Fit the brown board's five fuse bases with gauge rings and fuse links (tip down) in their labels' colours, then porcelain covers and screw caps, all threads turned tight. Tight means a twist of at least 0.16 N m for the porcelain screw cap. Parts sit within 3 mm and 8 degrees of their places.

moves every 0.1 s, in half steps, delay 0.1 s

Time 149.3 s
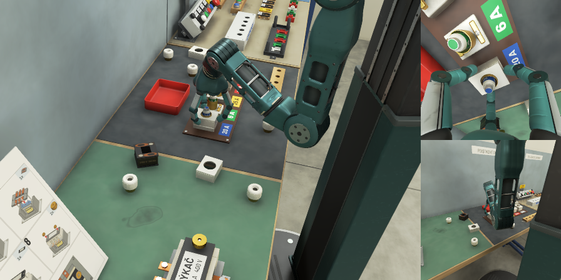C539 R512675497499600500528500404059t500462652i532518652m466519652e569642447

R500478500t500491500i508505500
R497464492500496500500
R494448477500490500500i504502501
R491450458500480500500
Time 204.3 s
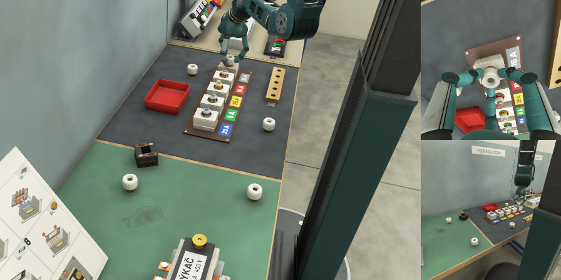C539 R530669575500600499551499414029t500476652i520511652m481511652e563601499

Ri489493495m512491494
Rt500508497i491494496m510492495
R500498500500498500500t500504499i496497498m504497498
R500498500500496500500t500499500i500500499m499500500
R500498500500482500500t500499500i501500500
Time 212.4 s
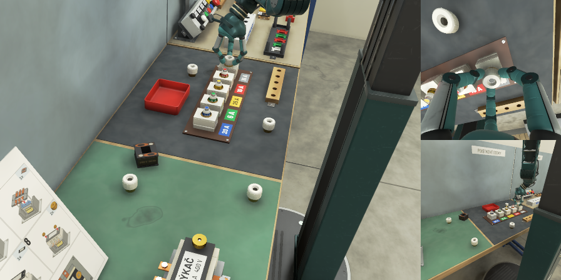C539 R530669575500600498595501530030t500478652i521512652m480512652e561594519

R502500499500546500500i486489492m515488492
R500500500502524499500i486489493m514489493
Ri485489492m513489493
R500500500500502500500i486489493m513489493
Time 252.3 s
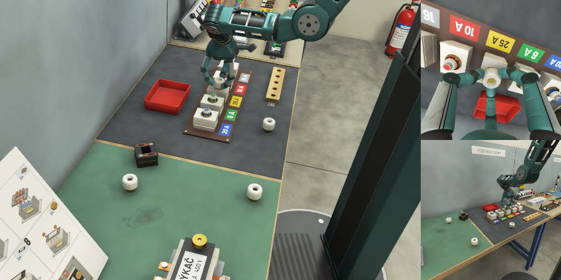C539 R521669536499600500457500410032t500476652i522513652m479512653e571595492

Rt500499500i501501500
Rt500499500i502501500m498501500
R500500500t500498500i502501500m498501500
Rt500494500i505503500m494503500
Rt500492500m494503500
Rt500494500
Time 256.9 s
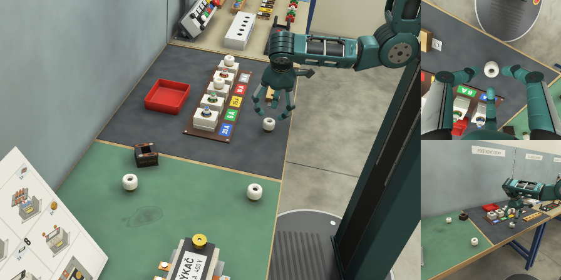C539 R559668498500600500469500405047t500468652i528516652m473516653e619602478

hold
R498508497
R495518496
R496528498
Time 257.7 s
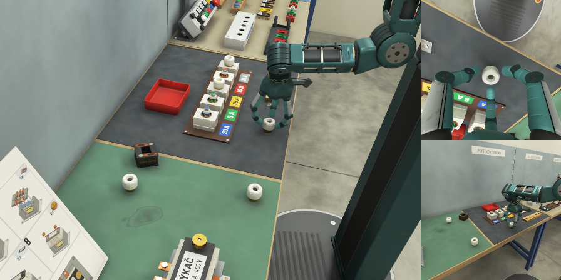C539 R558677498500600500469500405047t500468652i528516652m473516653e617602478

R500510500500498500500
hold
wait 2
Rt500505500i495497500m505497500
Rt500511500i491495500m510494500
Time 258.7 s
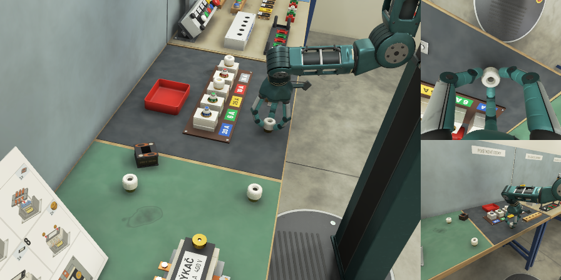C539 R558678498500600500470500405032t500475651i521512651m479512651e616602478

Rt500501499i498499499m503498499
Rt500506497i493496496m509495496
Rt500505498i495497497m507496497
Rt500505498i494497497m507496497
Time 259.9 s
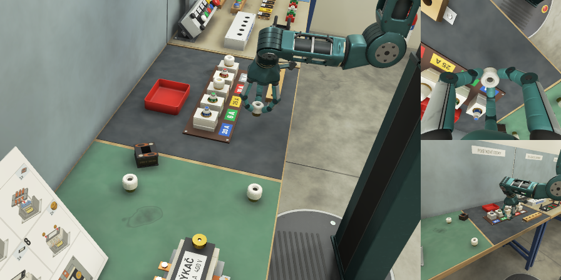C539 R544665504500600500496500400030t500475651i519511651m480512651e608602478

R433468529501462502500t500507498m510495496
R433470529501462502500i492495496
R434472528500464500500
R434474528500464500500
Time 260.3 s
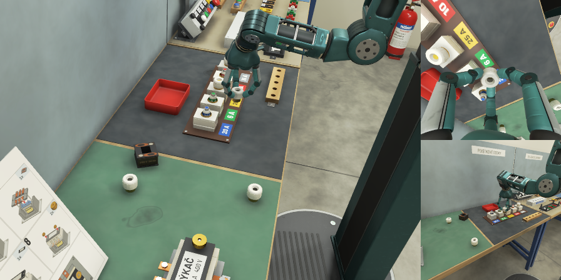C539 R529659510500600500525500403030t500475652i519511651m480511651e597602481

R439482525501466502500t500508497i491495496m511494495
R450492522501472502500m511494495
R467504515500480500500m512494495
R483514507
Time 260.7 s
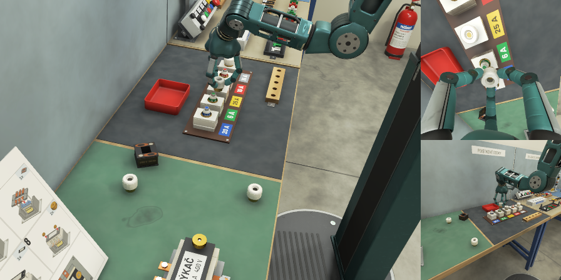C539 R517656516500600501547500412030t500475652i519511651m480511651e589600483

R494514502
R500508500
R502502499501500502500
R502500499
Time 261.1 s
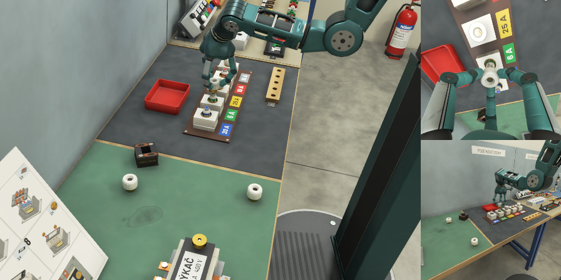C539 R516658516500600500548500413030t500475652i519511651m480511651e588600484

hold
R499506503
R501518504498500501500
R501528504
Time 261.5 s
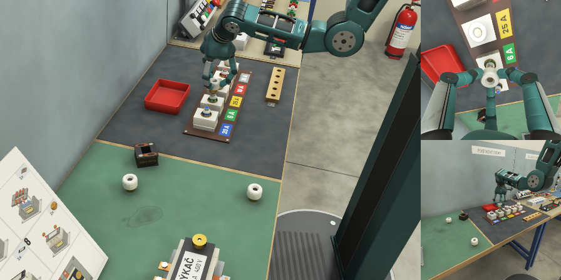C539 R516659516500600501549501413030t500475652i519511651m480511651e588600484

R501534502
R500530500500502500500
R500520500
R500510500
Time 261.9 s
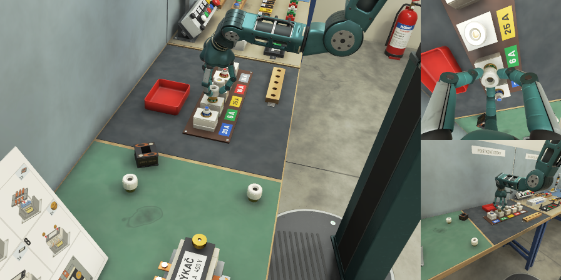C539 R516666517500600500548500412030t500475652i519511651m480511651e588600484

hold
hold
hold
Rm512495495
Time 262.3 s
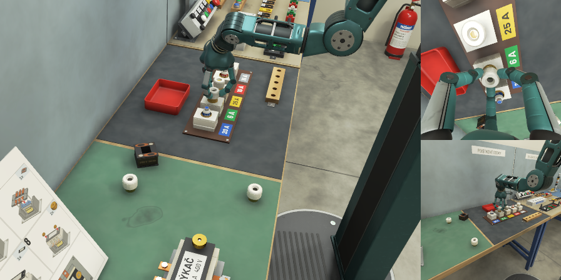C539 R516667517500600500548500412030t500476652i519511651m480511651e588600484

hold
R498500501500504500500m512495495
R498500501500512500500m512495495
R498500501500542500500m512495495
R498502501499582498500m512495495
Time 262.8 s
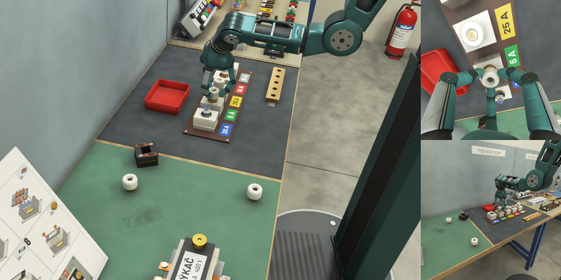C539 R516667517500600500541500409030t500476652i519511651m480511651e586599484

R498502501499604498500m512495495
R498502501500610500500m512495495
R498502501500612500500t500508497m512495495
R501500502499612498500m512495495
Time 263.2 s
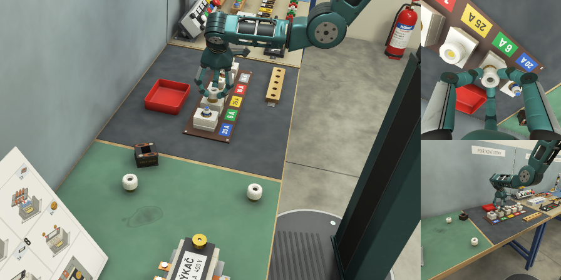C539 R516667516499600500466499406029t500476652i519511651m480511651e571593487

R501502502499612498500m512495495
R501502502499610498500m512495495
R501500502499610498500m512495495
R501500502497612499500m512496495
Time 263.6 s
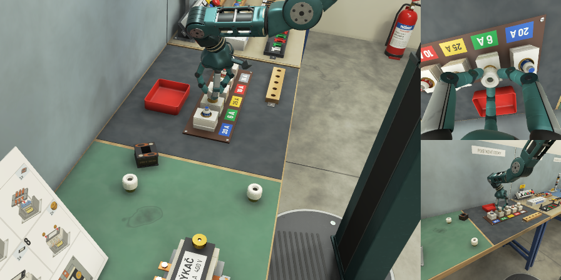C539 R516667517499600500408499462029t500476651i519511651m480511652e558584494

R501502502497612499500m512496495
R503502501497612499500m512496495
R503500501497612499500m512496495
R503502501497612499500m512496495
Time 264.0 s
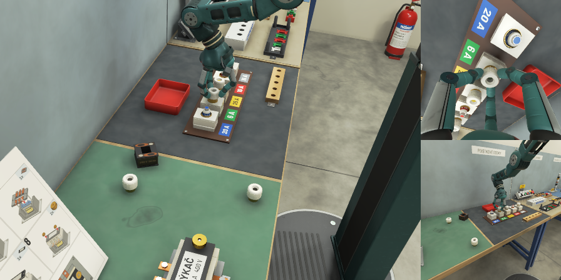C539 R516667517499600501410499543030t500476652i519511651m480511652e555579502

R503502501497612499500m512496495
R502502499498610501500m512496495
R503502498498612501500m512496495
R503502498498612501500m512496495
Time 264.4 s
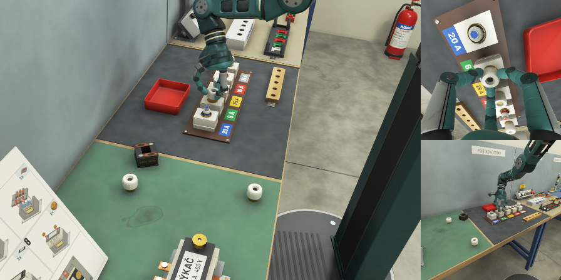C539 R516667517500600501471499596030t500476652i519511651m480511651e566587503

R502502499498612501500m512496495
R502502499498612501500m512496495
R501502497499610503500m512496495
R501502497499610503500m512496495
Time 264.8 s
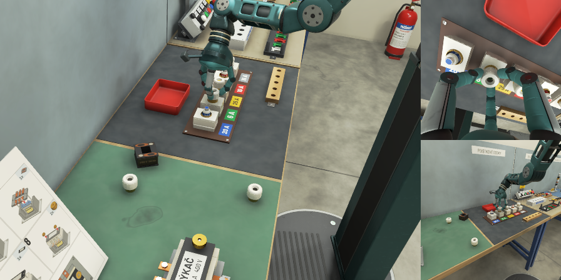C539 R516667517501600500551499586030t500476652i519511651m480511651e580596496

R501502497499612503500m512496495
R501502497501612502500i490494495m512496495
R501500497501606502500m512497495
R501500497501596502500m512497495
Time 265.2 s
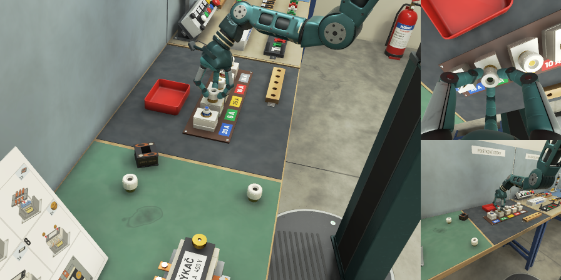C539 R516667517501600500598499520029t500476652i519511651m480511651e591600488

R499500498501578502500m512497495
R499500498501544502500m512497495
Rm512497495
Rm512497495
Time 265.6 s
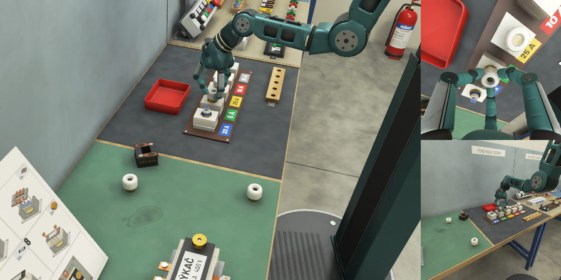C539 R516667517500600500597500474029t500476652i519511651m480511651e593601485

Rm512497495
Rt500505498i493496497m508498497
Rt500501499i498499499m502499499
R497500499500492500500t500499500i501500500m499500500
R497500499500476500500t500499500i501501500m499501500
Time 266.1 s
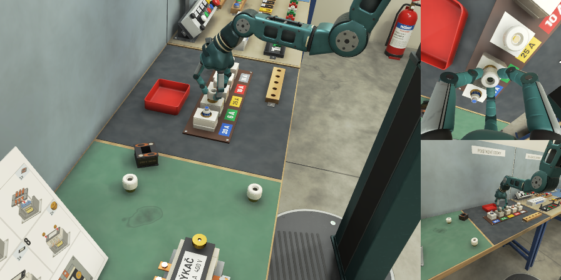C539 R516667517500600500597500477032t500475651i520512651m480512652e593601485

R500500500500456500500t500498500i501501500m498501500
R501502502500430500500t500497500i501501500m498501500
R500500500500412500500
R498500501500400500500
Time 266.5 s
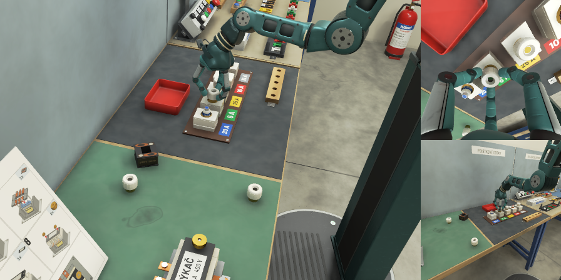C539 R516667517500600500597500525037t500472652i522513652m478513652e590600489

R498500501500392500500t500501500
R498500501498390501500t500501500
R498500501498390501500
R498500501500390500500i501500500m499501500
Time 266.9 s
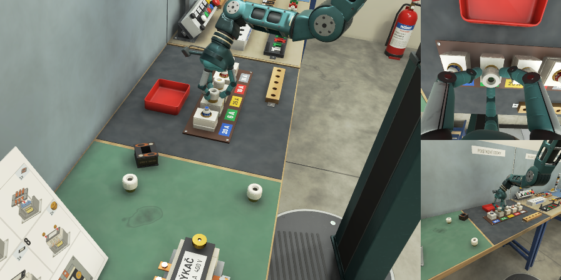C539 R516668517499600500548500588037t500472652i523513652m477513652e579595497

R500498500500390500500
R500498500500388500500t500499500i502501500m498501500
R500500500502390499500
R499500498502390499500t500498501i502501501m498501501
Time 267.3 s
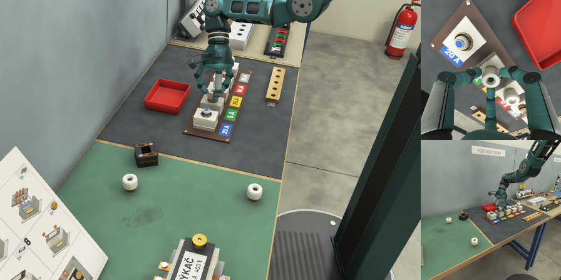C539 R516668517499600500467499594039t500472652i524514652m476514652e564586503

R499498498499390498500
R499498498499390498500
R499498498500390500500
R499500498500390500500
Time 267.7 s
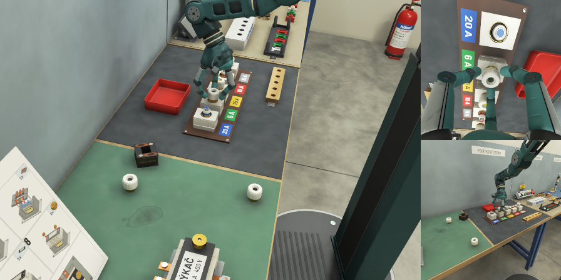C539 R516667517499600499408500538042t500470653i525515653m474515653e554578501

R500500500500392500500
R502500499501392502500
R502500499503390501500
R502500499503390501500
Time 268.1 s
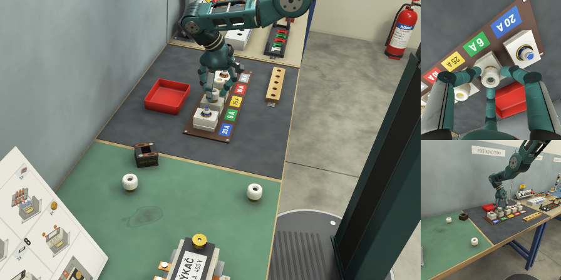C539 R516667517499600499409499458042t500470653i525515653m474515653e559585493

R502500499500390500500
R502500499500390500500
R500500500501390502500
R502502499501390502500
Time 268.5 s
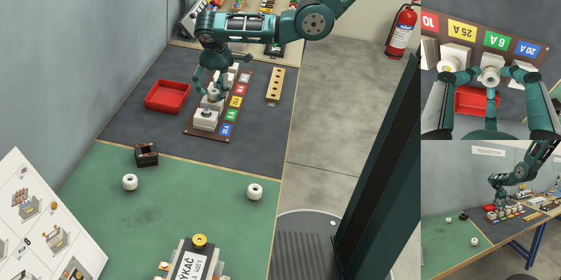C539 R516667517500600499470499405042t500470653i525515653m474515653e574594486

R502502499501390502500
R502500499500390500500
R503500501500392500500
R501500502501400502500
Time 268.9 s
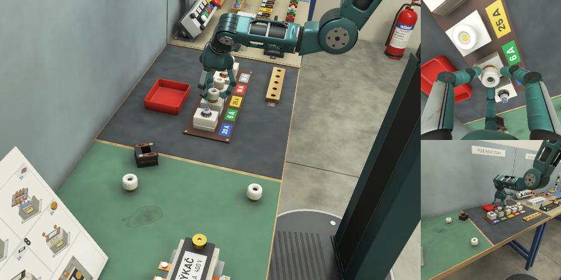C539 R516667516501600499551499414042t500470653i525515653m474515653e587600484

R501500502501408502500
R500500500501428502500
R499500503501464502500
hold
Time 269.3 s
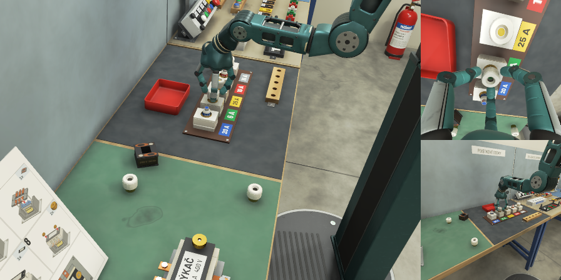C539 R516667517500600500586500449042t500470653i525515653m474515653e592601484

R500502500500498500500
hold
R502500499
Rt500505500i495497500m505497500
R500500500500502500500
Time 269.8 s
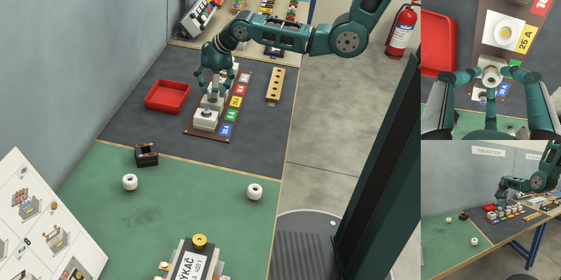C539 R516667517500600500587500450042t500470653i525515653m474515653e593601484

R500500500500506500500t500505500i495497500m505497500
R500500500500510500500t500505500i495497500m505497500
R500500500500516500500t500501500i499500500m502499500
R500500500500524500500t500505498i493496497m507496497
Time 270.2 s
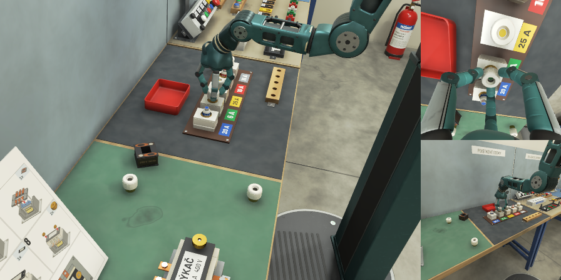C539 R516667517500600500584500445032t500475653i521512653m479512653e592601484

R502502499499542498500t500510495i487493493m513493493
R500500500499572498500t500514494i482490491m517490491
R500500500500594500500
R500500500500604500500i484491492
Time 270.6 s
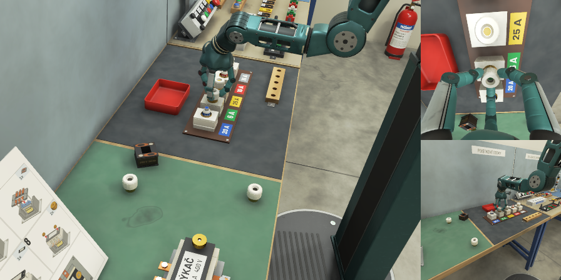C539 R516668517500600499554499416029t500476652i519511652m480511652e587600484

R500500500500610500500
R500500500500612500500
R500500500499610498500
R500500500499610498500
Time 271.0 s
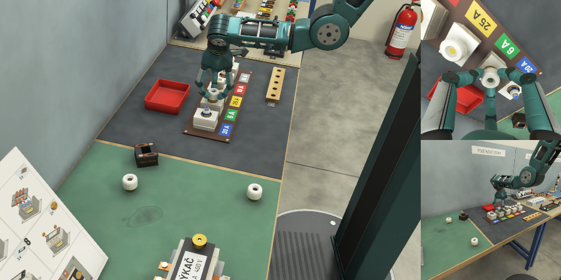C539 R516668517499600500475499403029t500476652i519511652m480511652e573594486

R500498500499610498500
R500500500499612498500
R500500500499610498500
R500498500499610498500
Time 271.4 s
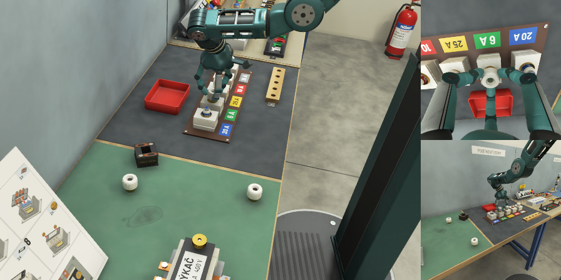C539 R516668517499600500411499454029t500476652i519511652m480511652e558584493

R501500502499610498500
R503500501500610500500
R503498501500610500500
R502498499498610501500
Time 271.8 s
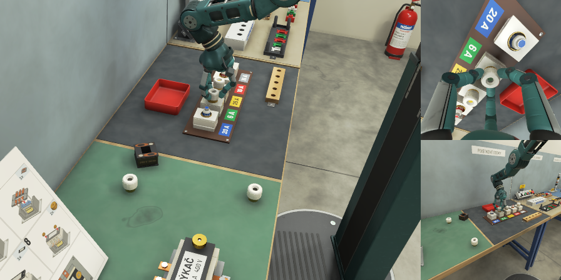C539 R516668517500600500406499534029t500477652i519511652m480511652e553578502

R502500499498610501500
R502500499498610501500
R502500499500610500500
R502500499500610500500
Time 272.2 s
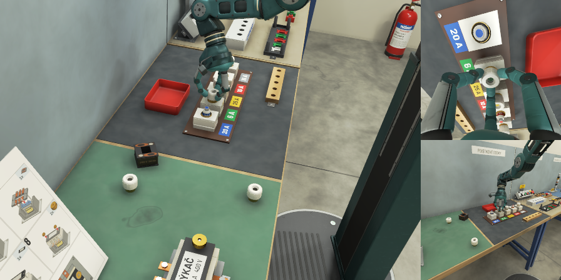C539 R516668517500600500462500593029t500477652i519511652m480511652e564585504

R502500499500610500500
R502500499499610503500
R502500499501610502500
R502500499501612502500
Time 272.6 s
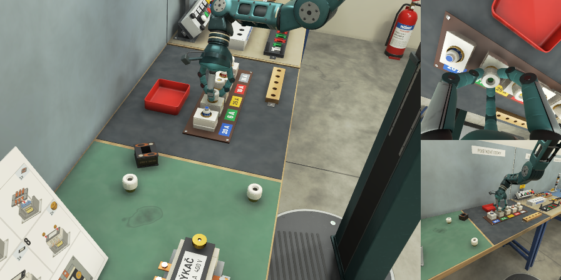C539 R516668517501600499543500590029t500477652i519511652m480511652e579595498

R502500499501612502500
R502500499503610501500
R502500499503608501500
R502500499503600501500
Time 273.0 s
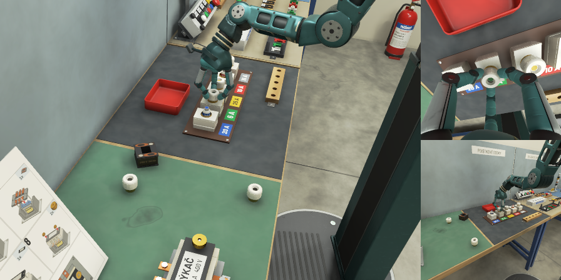C539 R516668517501600499596499529029t500476652i519511652m481511652e590600489

R502500499503590501500
R500498500504562502500
R500498500504526502500
hold
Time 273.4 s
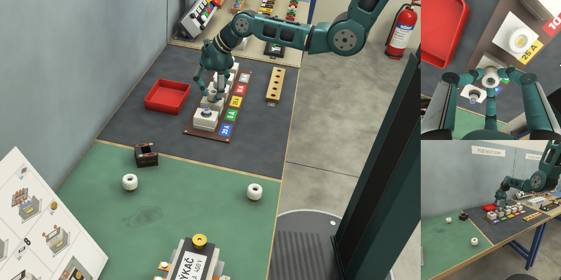C539 R516668517500600499597500474029t500477652i519511652m481511652e593601486

hold
Rt500508496i490494495m510493495
R500498500500494500500t500502499i498498499m502498499
R500498500500478500500t500499500i501500500m499500500
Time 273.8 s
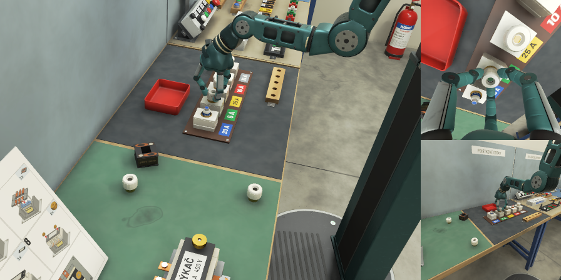C539 R516668517500600500597500476030t500476652i520511652m480511652e593601486

R500498500500458500500t500499500i501501500m499501500
R500500500500434500500t500498500i501501500m498501500
R500500500500414500500t500498500i502501500m498501500
R500500500500402500500t500496500i504502500m496502500
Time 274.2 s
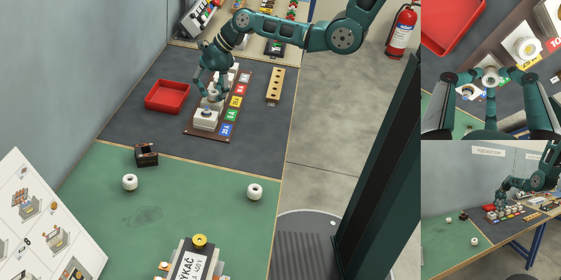C539 R516668517500600500598500522035t500473652i522513653m478513652e590600489

R498500501500394500500i504502500m496502500
R498500501500390500500t500498500
R498500501498390501500
R498500501498390501500
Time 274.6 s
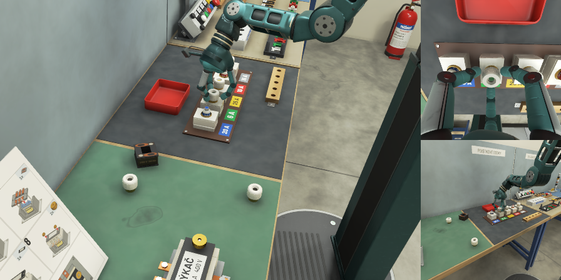C539 R516668517500600500551500586043t500470653i526515653m475515653e579595497

R499498503500390500500
R500498500500390500500
R500500500500390500500
R499500498500390500500
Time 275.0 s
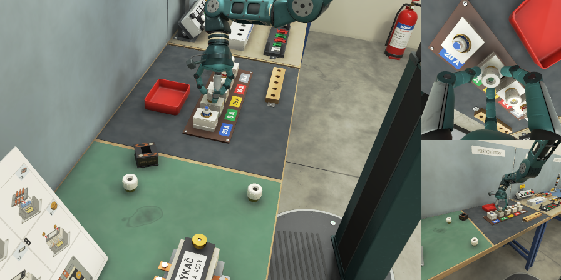C539 R516668517499600500471500596043t500470653i526515653m474515653e564586504

R499498498500390500500
R499498498502390499500
R499500498502390499500
R499500498500390500500
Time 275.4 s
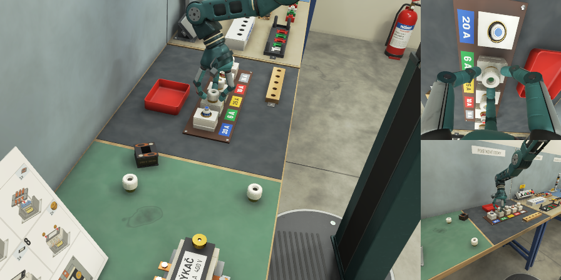C539 R516668517500600500410500543043t500470653i526515653m474515653e553577502

R500498500500390500500
R502500499500390500500
R502500499501390502500
R502500499503390501500
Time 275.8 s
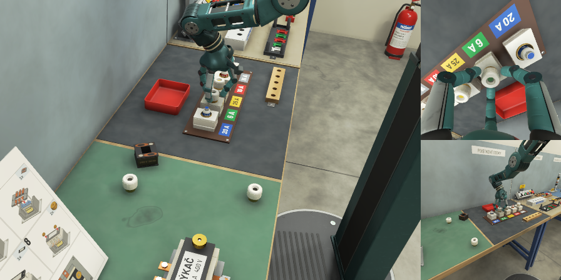C539 R516668517499600499408499461043t500470653i526515653m474515653e558584493

R502500499503390501500
R502500499500390500500
R502500499500390500500
R500500500501390502500
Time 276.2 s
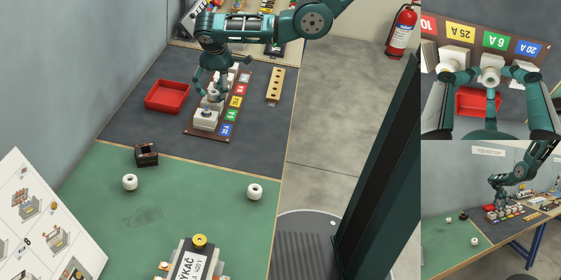C539 R516668517500600499467499406043t500470653i526515653m474515653e573594487

R502500499501390502500
R502502499501390502500
R503502501501390502500
R501500502501398502500
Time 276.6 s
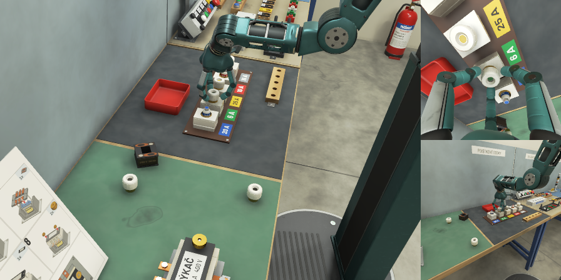C539 R516668516500600499548499412043t500470653i526515653m474515653e587599484

R500500500500406500500
R500500500500422500500
R501500502501456502500
hold
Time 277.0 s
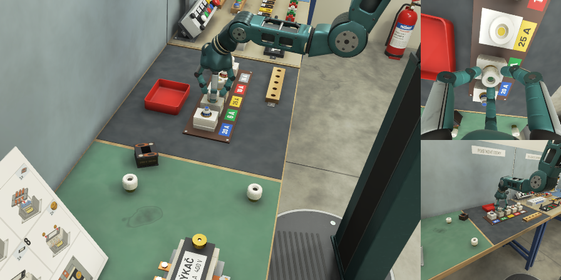C539 R516668517500600500587500450043t500470653i526515653m474515653e592601485

hold
R500500500500502500500t500501500i498499500m501499500
R500500500500504500500t500505500i495497500m504497500
R500500500500508500500
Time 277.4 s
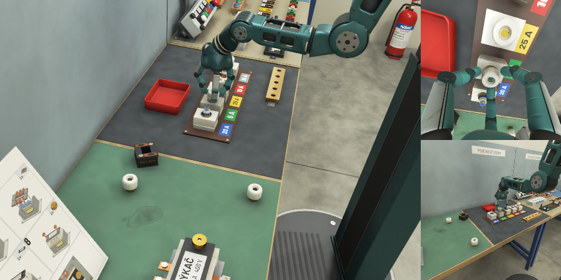C539 R516668517499600500586500449040t500471653i525514653m475514653e593601484

R500500500500514500500t500505500i495497500m505497500
R500500500500528500500t500505500i495497500m505497500
R500500500499544498500t500501500i499499500m505497500
R500502500499570498500t500504499i495497498m504498498
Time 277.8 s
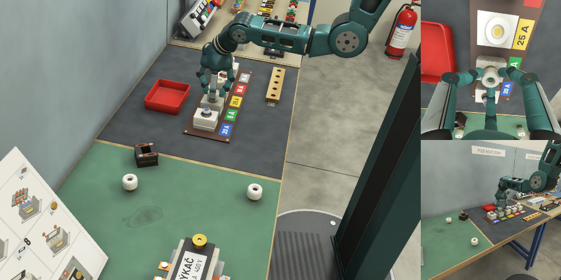C539 R516668517500600499574500432032t500475653i521512653m479512653e591600484

R500502500500590500500t500509496i489494494m510494495
R500502500500602500500t500511495i487492493m512493493
R500500500500608500500t500511495m513493494
R500500500502610499500t500512495i486492493m514492493
